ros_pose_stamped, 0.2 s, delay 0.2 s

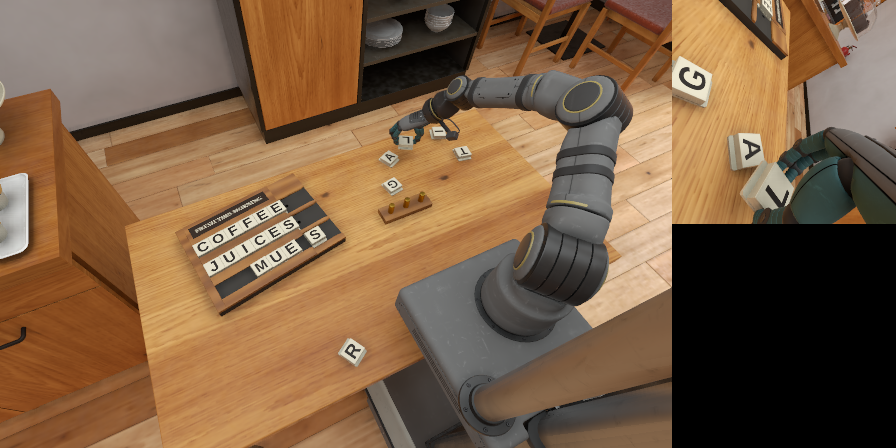R 583 -85 56, 18 -11 -98, 51 86 0, 35, tips 13 14 105, 20 62 105, 5 62 105. Base. Camera -30 415 794, 50 -23 -84, -42 -91 0
pose: {position: {x: 0.5831, y: -0.0853, z: 0.0557}, orientation: {x: 0.260, y: 0.960, z: -0.029, w: 0.101}}
gripper: {position: 0.0349}
thumb: {thumb_x: 0.0127, thumb_y: 0.0144, thumb_z: 0.1046}
index: {index_x: 0.0199, index_y: 0.0617, index_z: 0.1053}
middle: {middle_x: 0.0051, middle_y: 0.0621, middle_z: 0.1050}
base: {forward: 0.0000, left: 0.0000, turn_left: 0.000}

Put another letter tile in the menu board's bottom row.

pose: {position: {x: 0.5592, y: -0.0404, z: 0.0554}, orientation: {x: 0.431, y: 0.897, z: -0.046, w: 0.092}}
gripper: {position: 0.0204}
thumb: {thumb_x: 0.0139, thumb_y: 0.0314, thumb_z: 0.1011}
index: {index_x: 0.0190, index_y: 0.0521, index_z: 0.1035}
middle: {middle_x: 0.0046, middle_y: 0.0545, middle_z: 0.1031}
base: {forward: 0.0000, left: -0.0001, turn_left: 0.000}
